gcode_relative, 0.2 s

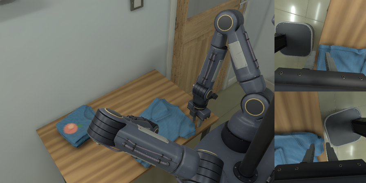R 286 -170 84, -1 0 -100, -97 24 1, 31. L 337 147 65, 0 0 -100, 100 0 0, 26. Base. Camera -76 630 1105, 50 -52 -69, -73 -68 -2

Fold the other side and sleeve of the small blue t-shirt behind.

T1 G91 G1 X-2.3 Y1.9 Z-11.9 A0.2 B-0.1 C4.6 S30.5
T2 G91 G1 X0.4 Y-0.4 Z-9.0
